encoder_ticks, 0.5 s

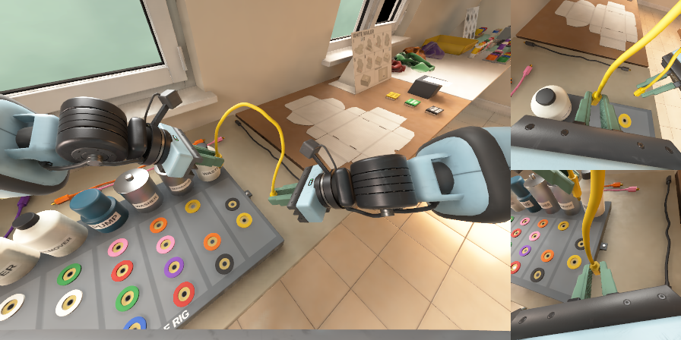R joints 138 47 -112 134 -122 36 43, 449 -50 100, 35 63 -69, 88 -48 0, 16. L joints 126 54 -87 127 -107 48 27, 511 94 163, 45 -59 -67, -80 -59 -2, 16. Torso joints 302. Base. Head 0 48. Camera 225 0 441, 67 0 -74, 0 -100 0
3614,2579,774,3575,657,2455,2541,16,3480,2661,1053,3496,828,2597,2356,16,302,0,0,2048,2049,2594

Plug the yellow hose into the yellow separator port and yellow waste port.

3614,2578,774,3573,657,2454,2541,0,3480,2661,1053,3494,829,2597,2354,0,302,-25,-45,2191,2049,2592
